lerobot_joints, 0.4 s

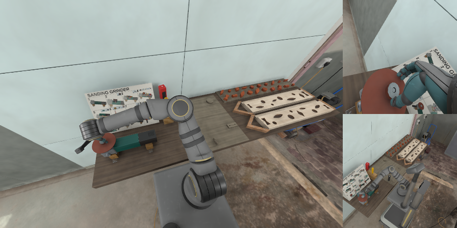R joints -1 54 81 97 89 -64 -107, 384 408 147, 0 0 -100, 87 49 0, 50, tips 2 6 103, 18 68 106, 3 68 105. Torso joints 585. Base. Camera 14 138 674, 63 -17 -76, -27 -96 0
{"j1.pos": -0.6, "j2.pos": 54.4, "j3.pos": 81.2, "j4.pos": 96.6, "j5.pos": 89.2, "j6.pos": -64.2, "j7.pos": -106.8, "grip.pos": 62, "thumb_x.pos": 1.6, "thumb_y.pos": 5.7, "thumb_z.pos": 103.0, "index_x.pos": 18.3, "index_y.pos": 68.4, "index_z.pos": 105.8, "middle_x.pos": 3.2, "middle_y.pos": 68.3, "middle_z.pos": 105.2, "t1.pos": 585.5, "forward.pos": 0.0, "left.pos": 0.0, "turn_left.pos": 0.0}

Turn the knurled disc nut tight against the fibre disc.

{"j1.pos": -3.3, "j2.pos": 54.9, "j3.pos": 80.2, "j4.pos": 94.6, "j5.pos": 88.9, "j6.pos": -64.6, "j7.pos": -106.7, "grip.pos": 64, "thumb_x.pos": 15.8, "thumb_y.pos": 5.3, "thumb_z.pos": 104.6, "index_x.pos": 18.3, "index_y.pos": 68.6, "index_z.pos": 105.8, "middle_x.pos": 3.2, "middle_y.pos": 68.3, "middle_z.pos": 105.2, "t1.pos": 585.5, "forward.pos": -0.1, "left.pos": 0.1, "turn_left.pos": 0.0}
